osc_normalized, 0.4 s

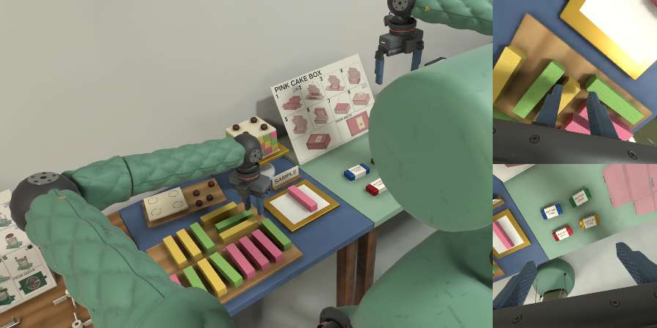R 791 -463 1143, 0 0 -100, 0 -100 0, 110. L 764 28 861, 0 0 -100, -81 -58 0, 34. Camera -81 269 1642, 79 -22 -58, -35 -93 -12

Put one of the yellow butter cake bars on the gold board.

[0.000, -0.001, 0.000, 0.000, 0.000, 0.000, -1.00, -0.040, 0.263, -0.043, -0.002, -0.002, -0.473, 0.38]
